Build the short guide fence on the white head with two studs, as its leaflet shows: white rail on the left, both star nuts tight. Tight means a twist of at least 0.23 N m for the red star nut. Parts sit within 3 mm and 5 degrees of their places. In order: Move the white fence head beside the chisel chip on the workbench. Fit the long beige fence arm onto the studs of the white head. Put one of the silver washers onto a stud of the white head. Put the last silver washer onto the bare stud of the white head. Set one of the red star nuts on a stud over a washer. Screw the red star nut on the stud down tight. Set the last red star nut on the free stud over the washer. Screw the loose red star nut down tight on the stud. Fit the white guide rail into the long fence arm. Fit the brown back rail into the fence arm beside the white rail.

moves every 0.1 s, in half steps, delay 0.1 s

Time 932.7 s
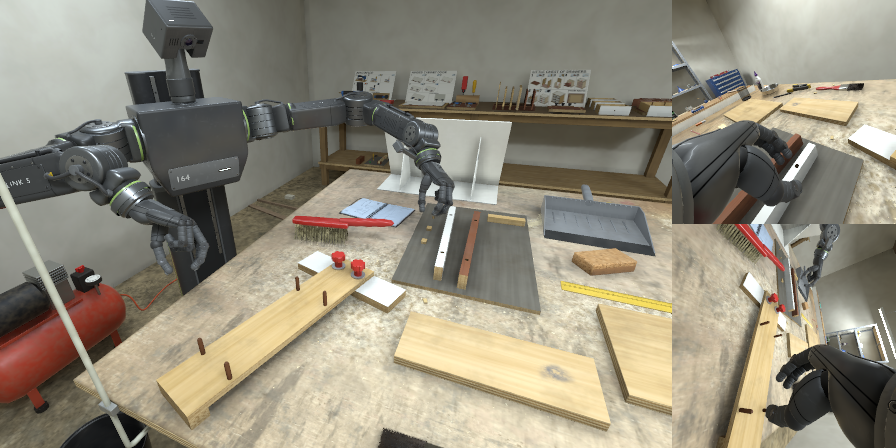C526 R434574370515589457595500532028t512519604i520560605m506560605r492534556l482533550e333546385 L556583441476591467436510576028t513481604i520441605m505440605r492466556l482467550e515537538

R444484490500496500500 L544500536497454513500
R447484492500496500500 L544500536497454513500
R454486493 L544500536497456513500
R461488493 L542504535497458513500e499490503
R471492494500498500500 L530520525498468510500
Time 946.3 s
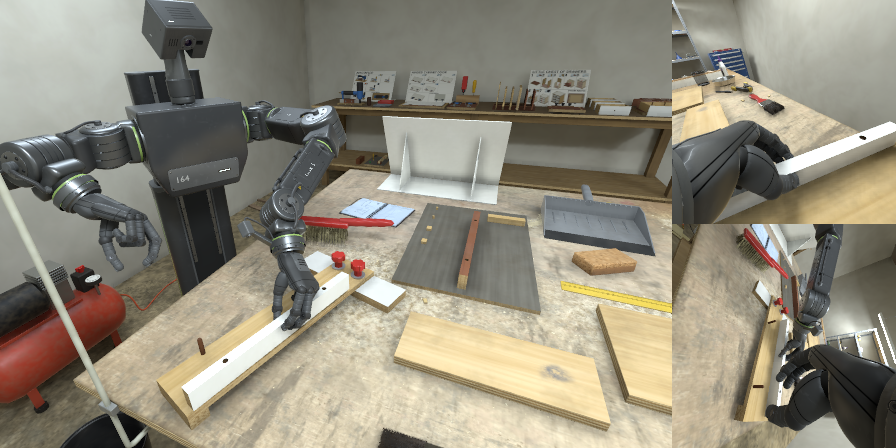C526 R418570366517589457593500536028t512519604i520560605m506560605r492534556l482533550e320545391 L477600364467585459422500562013t513473604i520448606m505447605r492464547l482465543e491539467

Lt502484495
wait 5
L499500503t501492498i500505499m500504499
Lt501500500i500501500m500501500
Lt500501500i500499500m500499500
L499500503t500501500i499498500m500498500
Lt500502500i500498500m500498500
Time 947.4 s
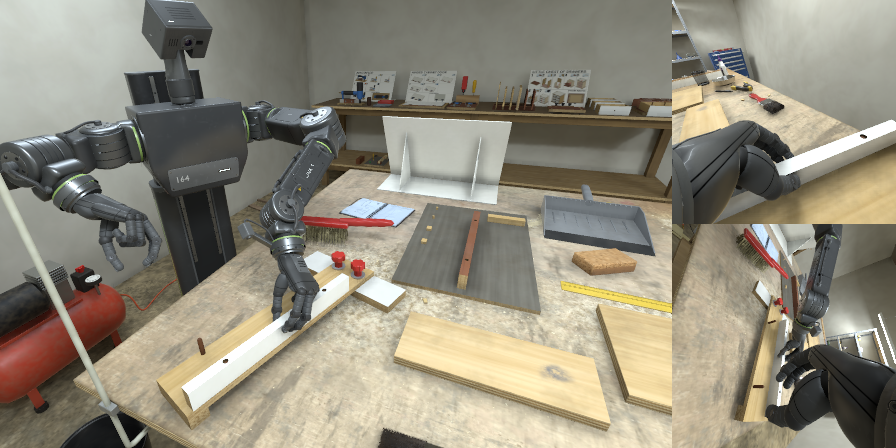C526 R418570366517589457593500536028t512519604i520560605m506560605r492534556l482533550e320545391 L477600364467585459422500562016t513475605i520446606m505446605r492464547l482465543e491540467

Lt500502500i500497500m500497500
Lt500506500i500495500m500495500r500501503l500500502
Lm500496500l500501503
Lr500502506l500502505
Lr500500503l500501505
Lr500500503
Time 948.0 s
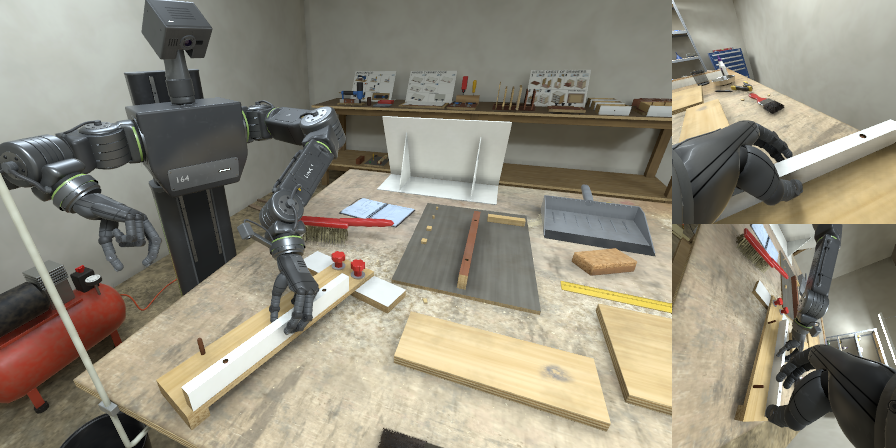C526 R418570366517589457593500536028t512519604i520560605m506560605r492534556l482533550e320545391 L477600364467585459422500562028t513481605i520441606m505440605r492465551l482467546e491540467

Lr500500502
Ll501500501
Lr500500501
Lt499500500r500500501
hold
Lr500501501
L500486504
L500456504l500501500
